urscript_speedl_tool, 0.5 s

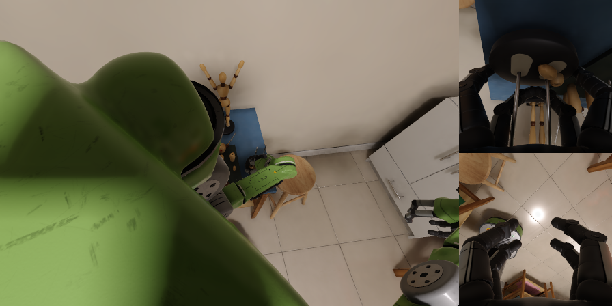R 619 629 110, 2 100 -1, 82 -2 -57, 46, tips 19 -31 146, 18 31 146, -18 31 146, -18 -31 146. L 127 816 421, -29 81 51, -87 0 -49, 108, tips 19 59 146, 18 -65 146, -18 -5 145, -18 5 145. Base. Head 55 60. Camera 1592, 0 86 50, 100 0 0

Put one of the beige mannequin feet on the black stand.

speedl(in_tool([0.000, 0.001, 0.000, 0.00, 0.00, 0.00]), a=5) # right
rq_move(162) # right
set_thumb([0.000, 0.000, 0.000]) # right
set_index([0.000, 0.000, 0.000]) # right
set_middle([0.000, 0.000, 0.000]) # right
set_ring([0.000, 0.000, 0.000]) # right
speedl(in_tool([0.027, 0.005, 0.010, 0.05, -0.01, 0.08]), a=5) # left
rq_move(67) # left
set_thumb([0.000, 0.000, 0.000]) # left
set_index([0.000, 0.000, 0.000]) # left
set_middle([0.000, 0.000, 0.000]) # left
set_ring([0.000, 0.000, 0.000]) # left
set_base([0.000, 0.000, 0.000])
set_head([0.00, 0.00])
